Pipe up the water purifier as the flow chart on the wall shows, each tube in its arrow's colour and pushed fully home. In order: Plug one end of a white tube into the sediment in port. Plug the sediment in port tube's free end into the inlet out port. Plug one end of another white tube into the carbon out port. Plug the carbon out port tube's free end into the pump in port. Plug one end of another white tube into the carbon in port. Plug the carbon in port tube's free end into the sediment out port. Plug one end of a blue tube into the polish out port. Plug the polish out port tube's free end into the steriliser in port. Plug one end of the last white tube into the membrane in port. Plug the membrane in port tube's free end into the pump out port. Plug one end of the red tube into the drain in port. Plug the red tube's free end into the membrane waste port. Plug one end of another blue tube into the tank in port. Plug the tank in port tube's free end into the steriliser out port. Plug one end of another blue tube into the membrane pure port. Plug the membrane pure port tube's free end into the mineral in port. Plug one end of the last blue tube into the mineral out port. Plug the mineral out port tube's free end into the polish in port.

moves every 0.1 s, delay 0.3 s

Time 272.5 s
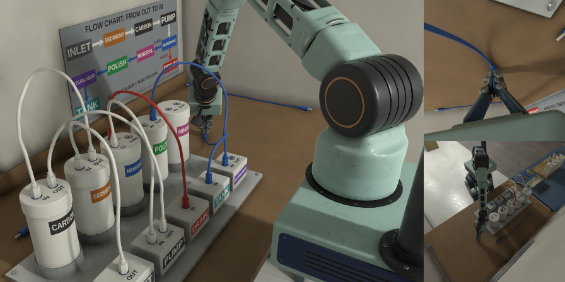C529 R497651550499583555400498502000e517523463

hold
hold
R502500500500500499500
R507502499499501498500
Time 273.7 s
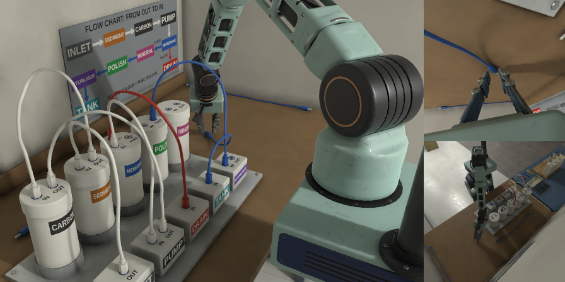C529 R499650549502584554400500503026e521522464

hold
hold
hold
hold
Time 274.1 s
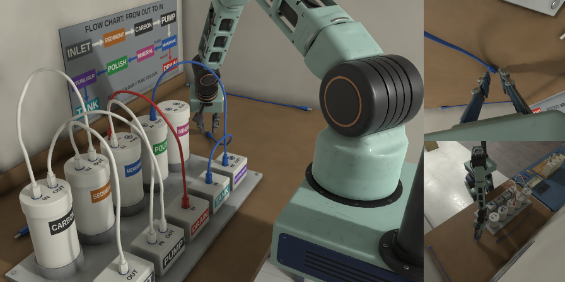C529 R499650549502584554400500503026e521522465

hold
hold
R501500500500494500496
R502500499499489500500
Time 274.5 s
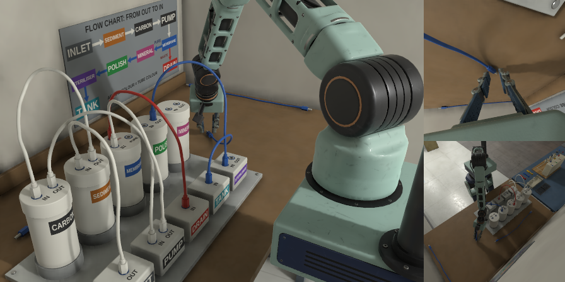C529 R499650549502584554400500503026e521522465

R503500499499487500500
R504502498498486500500e491499494
R504503497498486499500e473505486
R503500499499487500500e473507487
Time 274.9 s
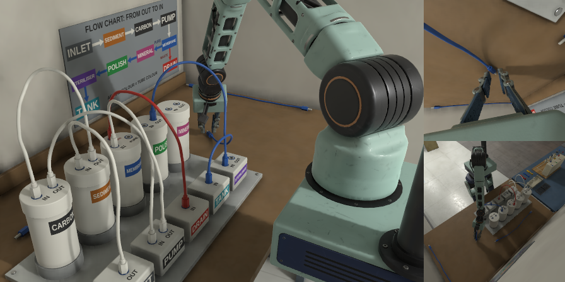C529 R500650549496585553400500493022e521521464

R501498501500487500500
R503500501499488500500
R503506500499492500500e502505504
R500510500500497500500e495510502
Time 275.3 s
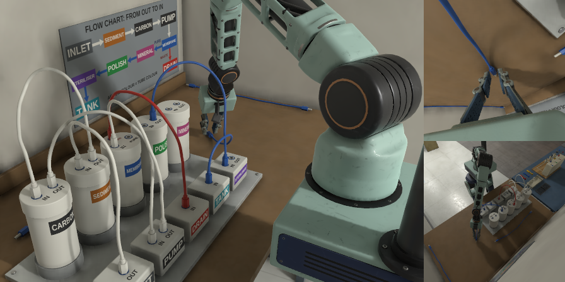C529 R500651549487586550403500474022e513522460

R499511499e493510501
R500508500e496508501
R501505500
R500502500
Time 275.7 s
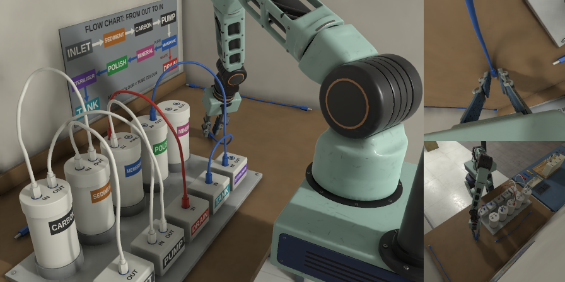C529 R501653549481586547407500463022e513524461

hold
R500502500500500500490
R500502500500500500490
R500502500500500499480
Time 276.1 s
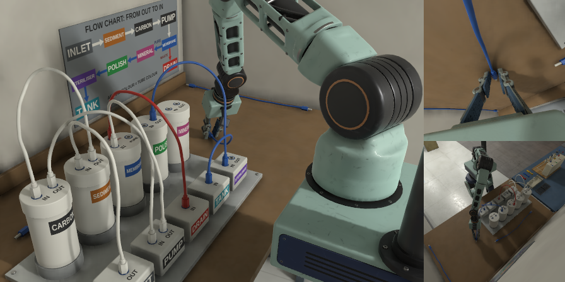C529 R501654549481586547407500463022e512526461

hold
hold
hold
hold
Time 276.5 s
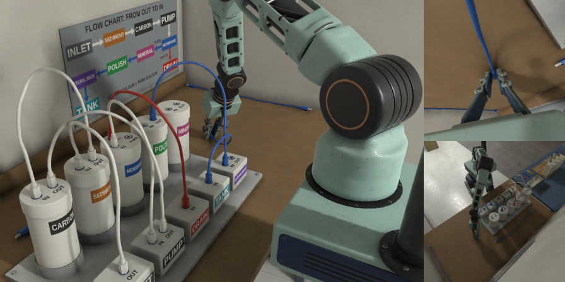C529 R501654549481586547407500463015e512526461

hold
R502493497499500500500
R503486494
R503486491497500499500
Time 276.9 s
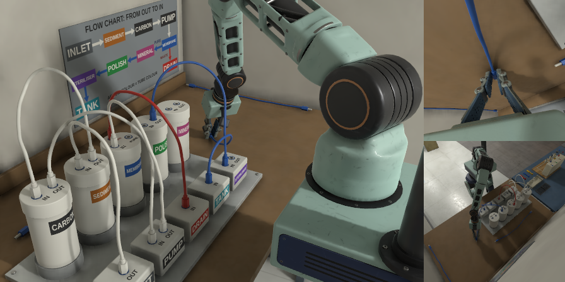C529 R501654549481586548407500463014e512526461

R503492488495500498500
R505494486492500497500
R507492482490500496500
R510491478486503495500
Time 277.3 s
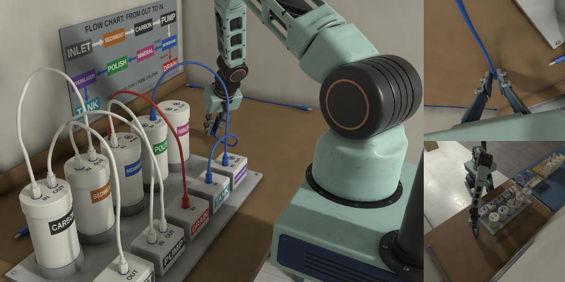C529 R502650546482588545407500463014e513522460

R511489474483506493500
R512488472481510492500
R511487471479514493500
R511488471477518494500
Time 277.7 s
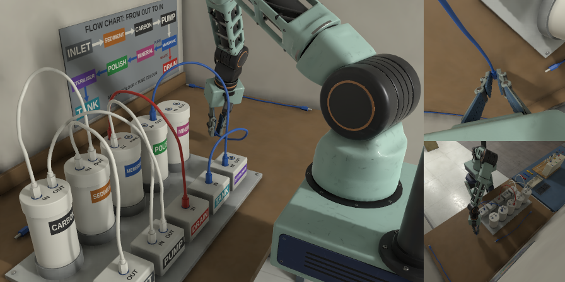C529 R505647539486594532407499464014e508520455

R510489473476520496500
R509489474475522498500
R508489475475523501500
R507489475475525503500
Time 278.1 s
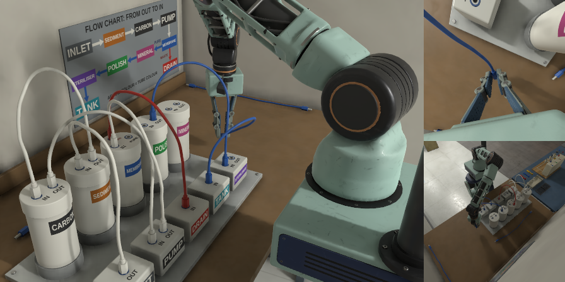C529 R510641525500600500401500487014e500525451

R506489475476527505500
R506488475477527508500
R506487473478528510500
R506486472481529512500
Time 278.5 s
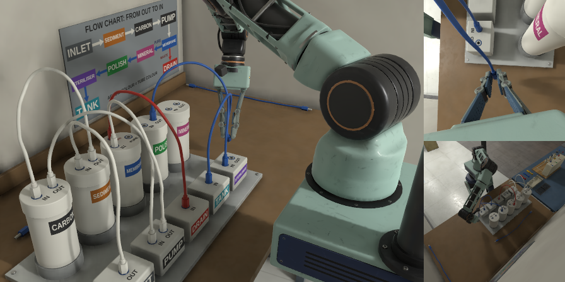C529 R513637515495595469401500517014e506532460

R505485471483529513500
R505485472485526513500
R504486475487523513500
R503490481490519511500
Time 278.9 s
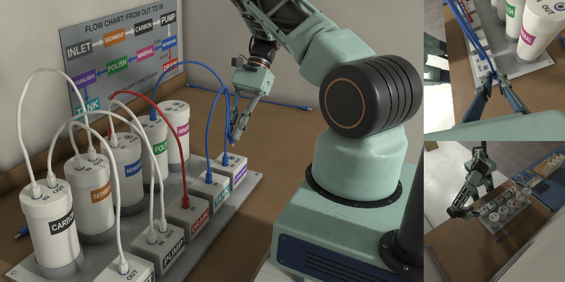C529 R517631502460577449420499560014e518532468

R503495486493515510500
R502505492496509506500
R501513497
R500512500
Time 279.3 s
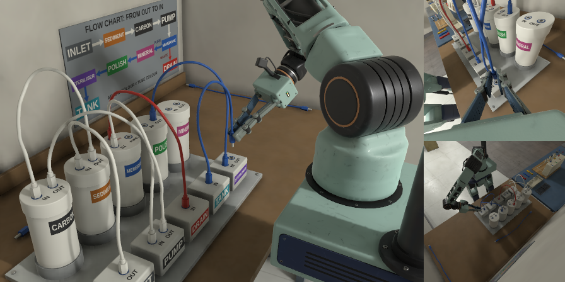C529 R518626492432558455444499583014e528527470

R500506501500500500500
hold
hold
hold
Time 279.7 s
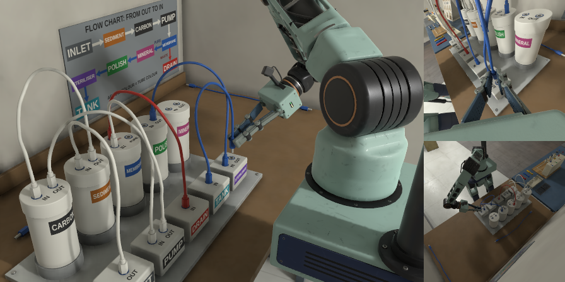C529 R519629491428554457449499586014e532529473

R500501500
R500503500
R499505500
R499505500501500500500
R499505500
R499504500
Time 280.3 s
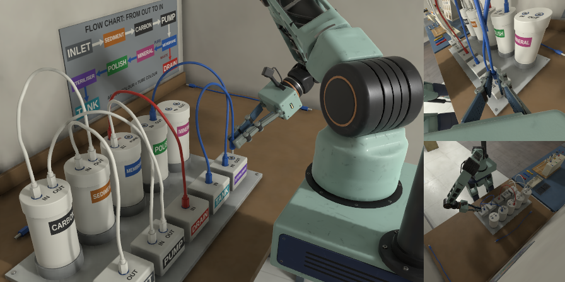C529 R519630491427554458449499586014e532530473

R499505501
R500505501
R500505500
R500505499
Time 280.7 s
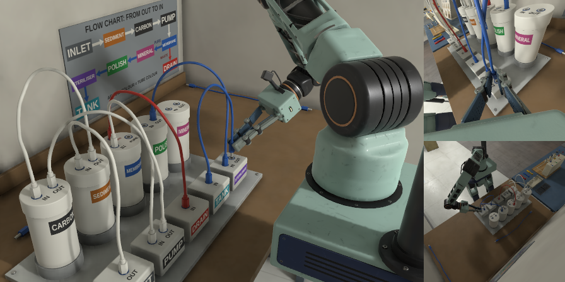C529 R518632491428555458449498586014e532531473

R500506500
R500507500
R500508500
R500509500
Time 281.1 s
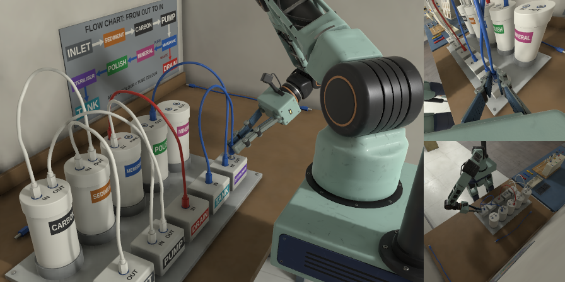C529 R518634491427554458449498586014e532533474

R500508500501500498500
R500510499
R500512499501500497500
R501513499
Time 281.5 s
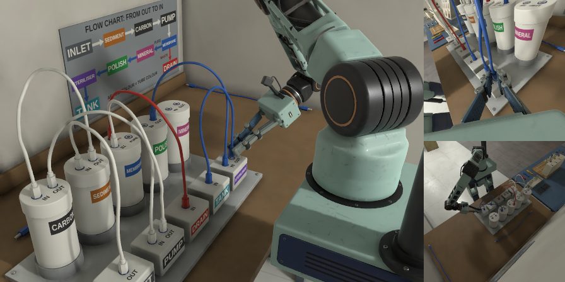C529 R519636491427554458449498586014e532535475

R501515499501500496500
R501516499
R501516498501500495500
R501518498
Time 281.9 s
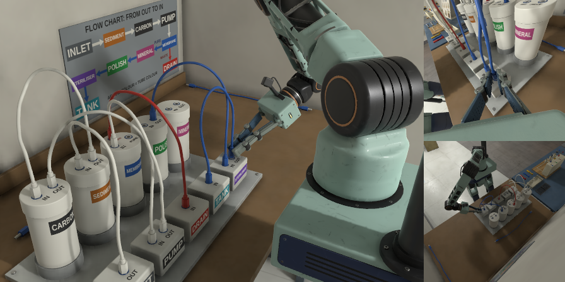C529 R519637491427554458449497586014e532535475

R502520498501500494500
R499501501500500500500
hold
hold
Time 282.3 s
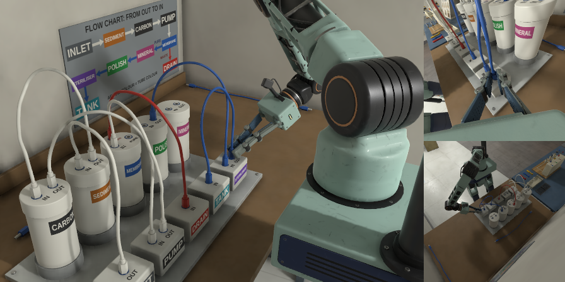C529 R519637491427554458449497586014e533536475

R499501501501500499500
hold
hold
R500499500
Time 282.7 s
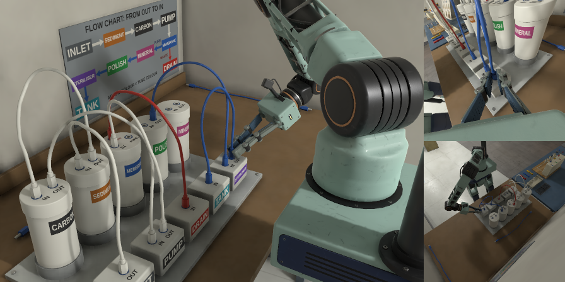C529 R519637491427553458449498586014e533536475

R500498499
hold
hold
hold
R500500500
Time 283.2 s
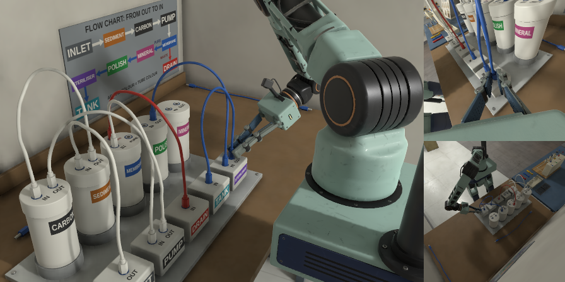C529 R519637491427554458449498586014e533535475

hold
hold
hold
R500500500500500500500
hold
hold
hold
R500500500500500500512
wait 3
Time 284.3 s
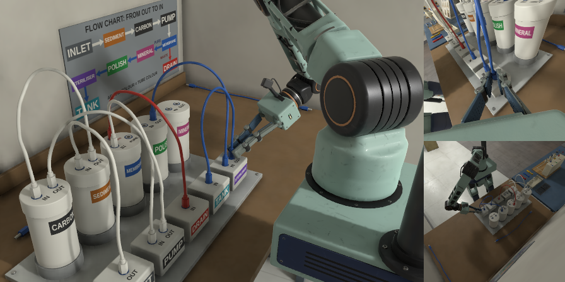C529 R519637491427554458449498586014e533535475

R502498501
R508491504
R513482508500499499500
R516475513503493496500
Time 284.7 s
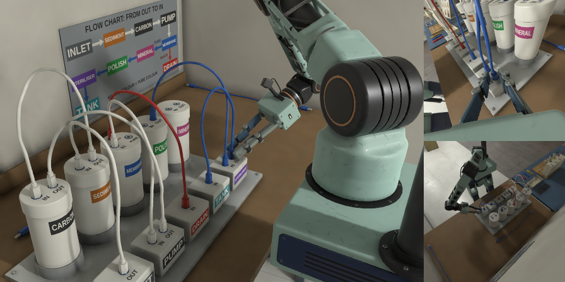C529 R519637491427554458449498586026e533535475

R515470518506486492500
R507466523508479490500
R497465527510474489500
R486466527512471489500
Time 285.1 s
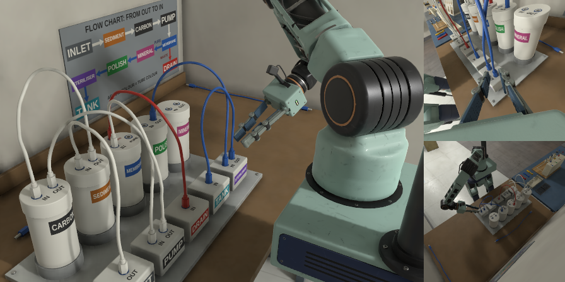C529 R524629496432558455443497582026e534531474

R478470523512470491500
R469473520513469493500
R465477516514470494500
R460480511516469496500
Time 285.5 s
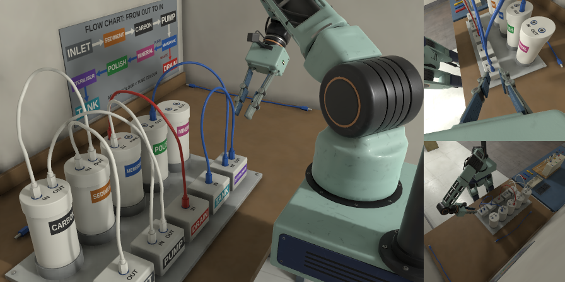C529 R522614507463575445416498554026e527526469

R458484506516469498500
R456487502516469500500
R456489499515470501500
R454492495515469503500
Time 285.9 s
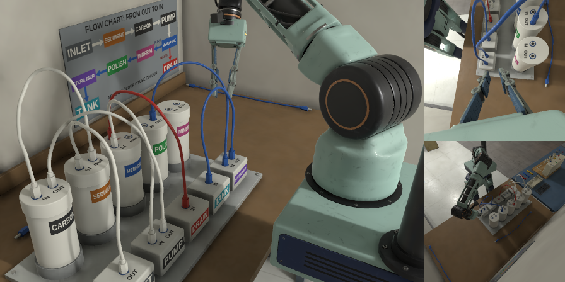C529 R506604513494589454400499510026e515523461

R453494492515469505500
R455497489514471507500
R455499486513471508500
R456501484512471509500e488483460
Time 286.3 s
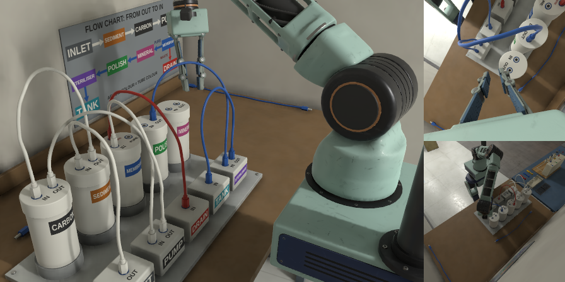C529 R489600512508596473405499469026e502516447

R456503482510471510500e491485463
R457505480509471511500
R457507478507471512500
R457509475505471511500
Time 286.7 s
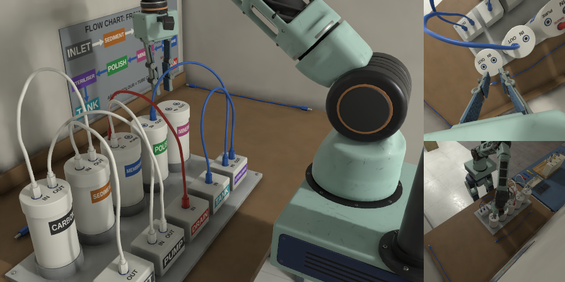C529 R467599505502600498431500427026e496508430

R457511473503471509500
R457514471501471507500
R458515470500471506500
R459517467499471506500
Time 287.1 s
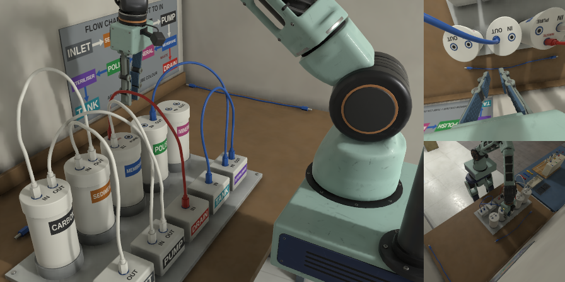C529 R448603495485599506469501405026e497502420

R462519467499472508500
R464521466498473510500
R467521466496474510500
R469522464495474511500
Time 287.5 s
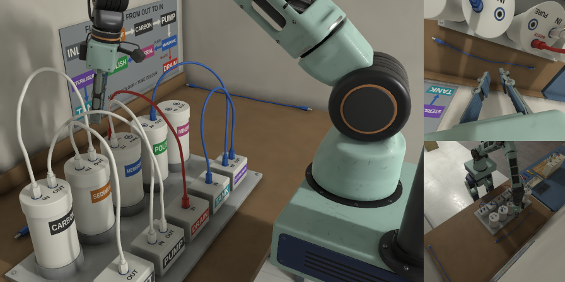C529 R430609481476597497512500401026e495504420

R470524463493474512500
R473526464491475513500
R475528464489475513500
R478529463487476513500
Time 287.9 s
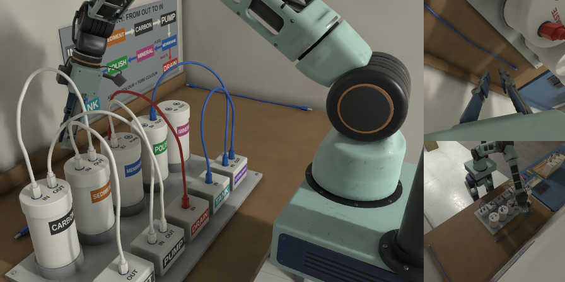C529 R417618468467593483546500411026e493509426

R481529463485478513500
R485529467485482511500
R489527471485486509500
R493525473486493509500
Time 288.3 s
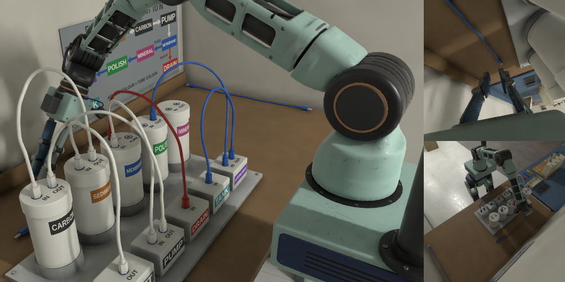C529 R404631450462580453578500438026e489525437

R496524478488498508500
R499522487493500504500
R500520496
R500511500
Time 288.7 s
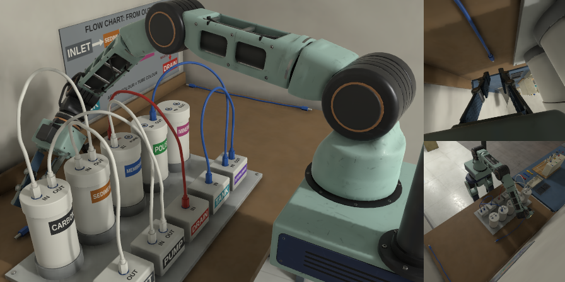C529 R400642438462563432588500452026e487548445

R500505500
hold
hold
R500501501500500500496
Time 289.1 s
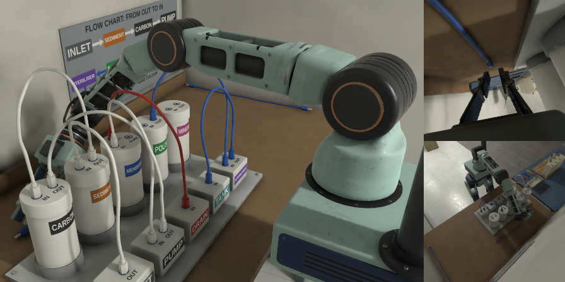C529 R400649436461559429588500452026e487558446

R499507504500497500500
R499513506500495500500
R499513503500496499500
R500509501
R500507500
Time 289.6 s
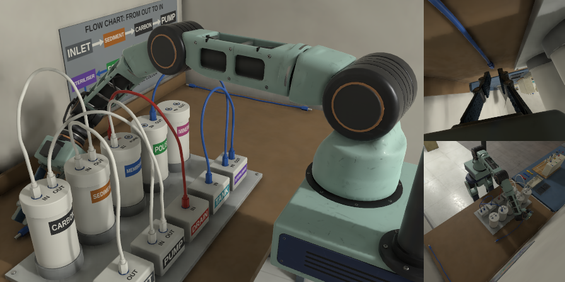C529 R399650436461559429588500452022e486561446

R500507501
R500505500
hold
hold
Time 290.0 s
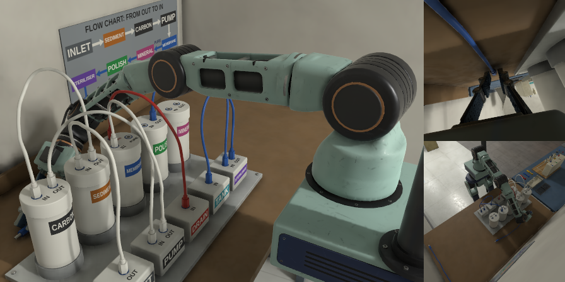C529 R399654437466559427590499457022e486571445

R500504500500500500478
hold
hold
hold
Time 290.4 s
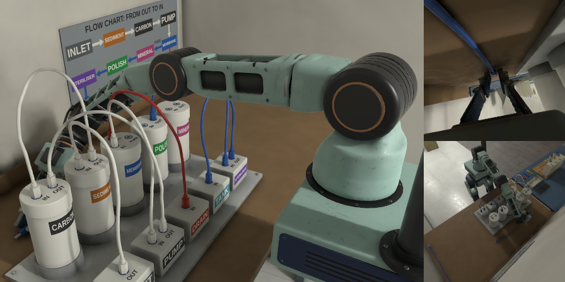C529 R399655437465559427590500457022e487571445

hold
hold
hold
hold
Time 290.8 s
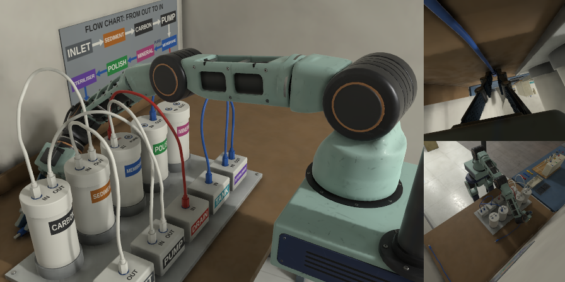C529 R399655437464558427590501457015e487572445

R501493500502500498500
R501482501503500497500
R498468507507500496500
R498463513512500494500
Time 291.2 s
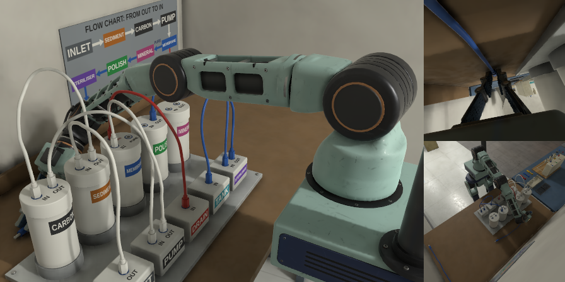C529 R399655437464558427590501456014e487572445

R498459518515506492500
R501460521515514491500e503428483
R504461523515520490500e507430478
R505462524515524489500
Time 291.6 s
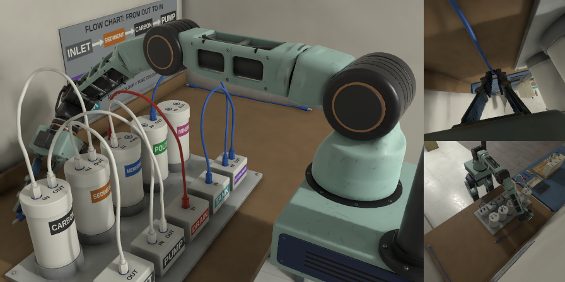C529 R398644440468568434590500456014e485555443

R505465522514526487500
R507470519512525487500
R507474518510525487500
R508476516508525487500
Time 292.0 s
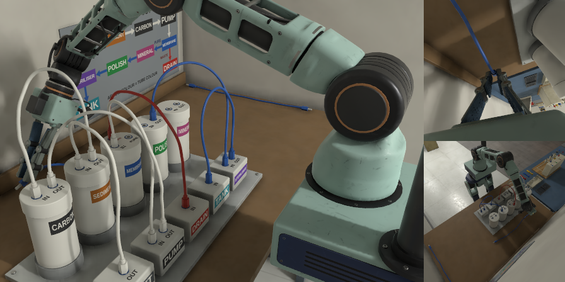C529 R399629449464582456577500436014e487525433

R508479515506525486500
R509481514505525486500
R510483514504526486500
R512483513503526486500e487516486
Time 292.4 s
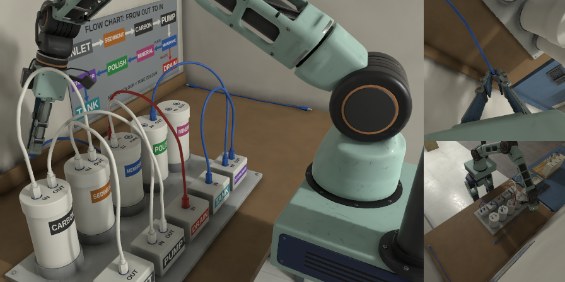C529 R403614458470594486543500410014e487513418

R513485512501527486500e487522494
R513487511500528487500
R515488511498529487500
R516489510497530488500
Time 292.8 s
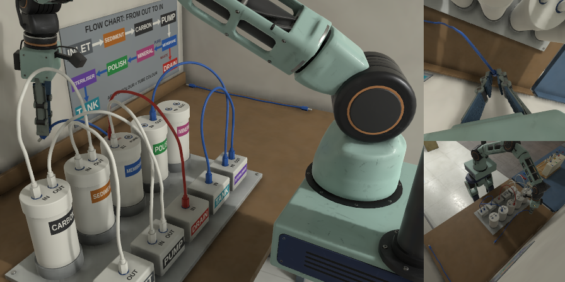C529 R408606464487599499506500400014e482517410

R516491509496530489500
R517492508494530489500
R518493507493530491500
R518495506493528492500
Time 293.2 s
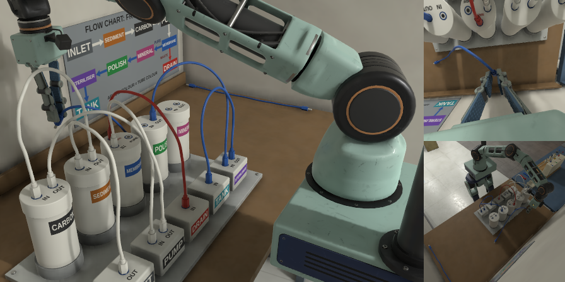C529 R413601468504600499468501405014e479527416

R512496503495518495500
hold
hold
hold
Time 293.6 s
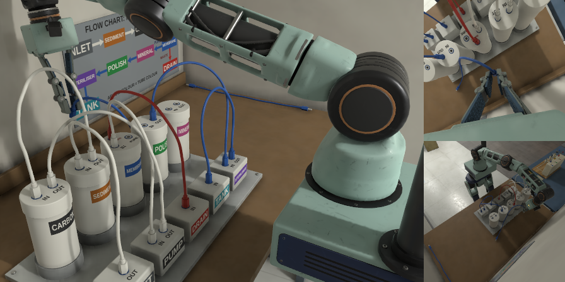C529 R421597471516597484427501431014e481538432

R500500500
R502500500499502500500
R509498501496514498500
R517496503493527496500
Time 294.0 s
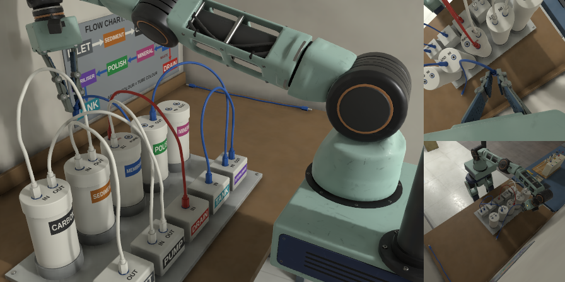C529 R423597472517597481424501436014e482541435

R522496504492532495500
R522496501492532496500
R522497499492532498500
R521498498493532499500
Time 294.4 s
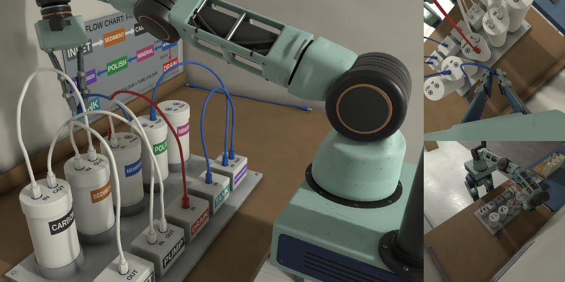C529 R426596472515595473412500453014e484538436

R521499497493531499500
R521499496493531500500e514466489
R521500495494531501500
R521500494495531501500
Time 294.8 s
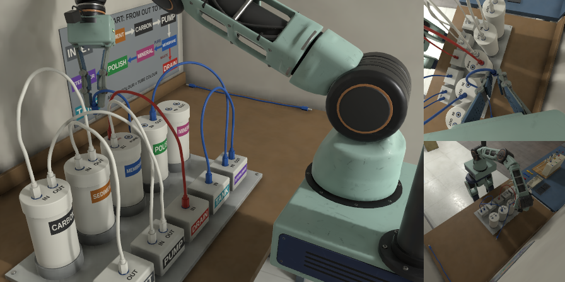C529 R436595472500590456400500500014e487524433

R520500492496531502500
R519500491496531502500
R518500490497532502500
R516500490498532502500
